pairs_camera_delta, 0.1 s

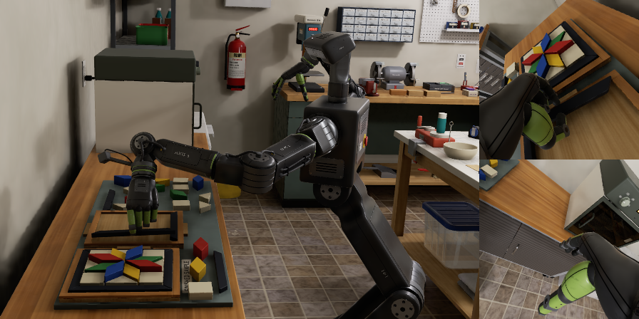R 194 -235 2321, -3 97 25, -100 -4 5, 96, tips 15 -12 123, 21 106 124, 4 106 125, -13 107 122, -28 104 102. L -261 184 1515, -8 96 25, -11 -26 96, 6, tips 18 -32 107, 18 -61 108, 6 -44 66, -10 -41 59, -21 -41 54. Base. Camera 615, 4 -97 -25

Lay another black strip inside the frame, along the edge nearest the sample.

R: position x=+1 y=+0 z=+0 thumb thumb_x=+0 thumb_y=+0 thumb_z=+0 | L: position x=+0 y=+4 z=+1 rotation rx=+0.2 ry=-0.8 rz=+2.4 grip=-6 thumb thumb_x=+0 thumb_y=-3 thumb_z=-2 index index_x=+0 index_y=+3 index_z=-2 middle middle_x=+0 middle_y=+0 middle_z=+0 ring ring_x=+1 ring_y=+0 ring_z=+0 little little_x=+1 little_y=+1 little_z=+1 | base forward=+0 left=+0 turn_left=+0.0
